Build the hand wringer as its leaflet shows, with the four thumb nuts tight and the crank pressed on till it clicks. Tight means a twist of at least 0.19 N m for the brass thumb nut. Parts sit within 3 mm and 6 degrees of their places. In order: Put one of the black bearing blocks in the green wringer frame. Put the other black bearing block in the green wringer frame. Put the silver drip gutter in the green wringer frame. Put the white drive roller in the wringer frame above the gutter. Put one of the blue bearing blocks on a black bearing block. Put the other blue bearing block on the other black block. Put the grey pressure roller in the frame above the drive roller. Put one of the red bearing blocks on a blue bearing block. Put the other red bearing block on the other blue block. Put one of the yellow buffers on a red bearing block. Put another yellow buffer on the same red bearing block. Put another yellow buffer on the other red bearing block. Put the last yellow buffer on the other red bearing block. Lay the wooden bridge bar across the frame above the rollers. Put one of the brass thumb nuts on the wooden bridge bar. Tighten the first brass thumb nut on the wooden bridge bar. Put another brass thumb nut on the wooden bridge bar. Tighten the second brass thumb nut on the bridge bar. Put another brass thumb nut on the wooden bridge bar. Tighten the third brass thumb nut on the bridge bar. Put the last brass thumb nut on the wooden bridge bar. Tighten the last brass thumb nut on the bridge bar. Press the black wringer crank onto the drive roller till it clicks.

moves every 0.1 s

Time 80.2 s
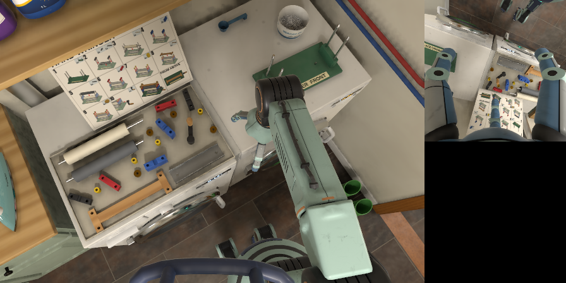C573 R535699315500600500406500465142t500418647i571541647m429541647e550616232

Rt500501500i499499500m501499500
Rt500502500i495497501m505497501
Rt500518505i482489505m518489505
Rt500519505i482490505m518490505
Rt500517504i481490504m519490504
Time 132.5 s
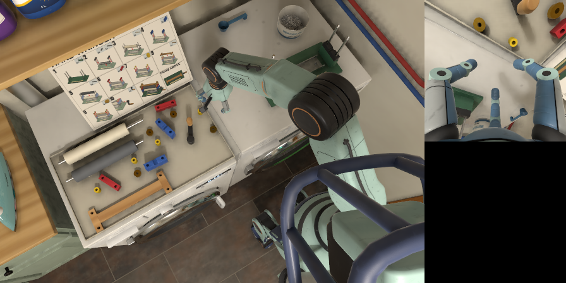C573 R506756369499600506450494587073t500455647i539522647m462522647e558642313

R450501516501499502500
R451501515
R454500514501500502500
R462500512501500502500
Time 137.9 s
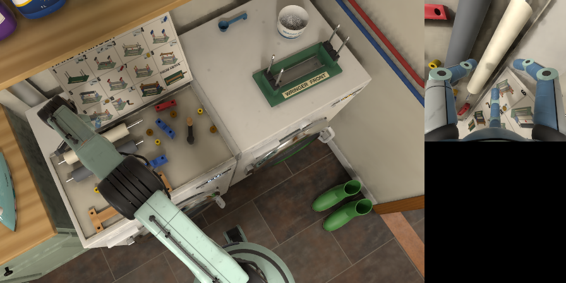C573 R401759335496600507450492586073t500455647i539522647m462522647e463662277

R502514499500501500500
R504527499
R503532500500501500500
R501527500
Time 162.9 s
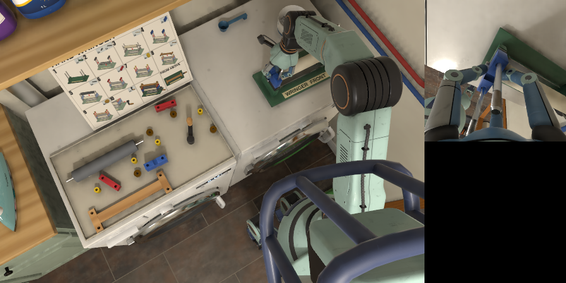C573 R560752391492600496589509545018t500475646i508510642m491510643e578640323

Rt500492500i517506503m484506503
Rt500497500i513504503m488504503
Rt500501500i508502502m493502502
hold
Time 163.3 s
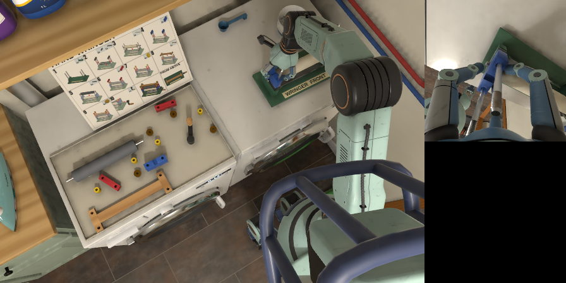C573 R560752391492600496589509545042t500469646i524515646m476515646e578640323

Ri502500501
R500491500m499500500
R500475500m499500500
R499460499
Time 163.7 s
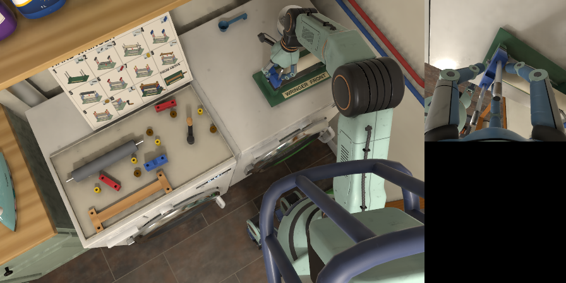C573 R560747391492600496589509545043t500470647i526515646m475515646e578639321

R498451498
R492448494500497500500
R483452488501491500500
R473461481501487499500
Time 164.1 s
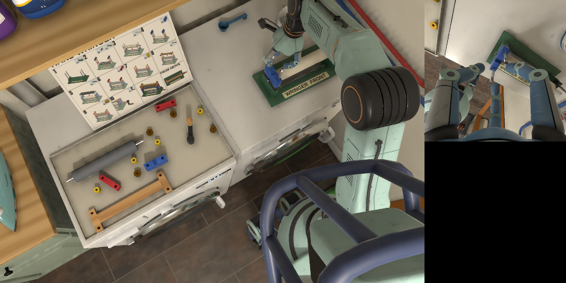C573 R557728389492600497587509548043t500470647i526515647m474515646e579632311

R464472475501484499500
R458482471501483500500
R456489469501483500500
R455497468501482500500
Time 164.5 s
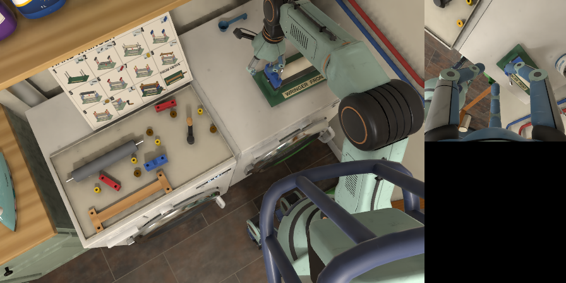C573 R541717378494600497573507568043t500470647i526515647m474515646e575627301

R456504469501483500500
R457511470501483500500
R458516471501482500500
R458520471501482500500
